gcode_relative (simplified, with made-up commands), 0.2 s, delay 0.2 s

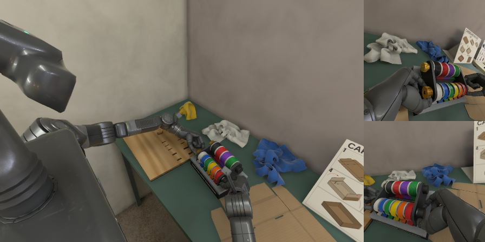R 487 33 78, 8 71 -70, 99 -15 -4, 15, tips 15 25 124, 15 67 125, 7 43 66, -9 40 59, -21 40 53. L 515 229 76, -23 -84 -49, -97 15 21, 15, tips 16 -25 124, 15 -66 125, 7 -44 68, -9 -40 60, -21 -39 54. Base. Camera 71 -235 741, 48 64 -60, 79 -61 -3

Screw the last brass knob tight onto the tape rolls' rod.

T1 G91 G1 X1.5 Y0.2 Z-0.4 A2.4 B15.3 C0.0 S0.0
T1 M100 (middle) 0.0 1.0 -1.5
T1 M100 (ring) -0.9 0.7 -0.7
T2 G91 G1 X-0.6 Y0.2 Z0.0 A-2.1 B-15.5 C0.8 S0.5
T2 M100 (middle) 0.0 0.0 -1.4
T2 M100 (ring) -0.5 -0.5 -1.0
T2 M100 (little) -0.2 -0.6 -1.1
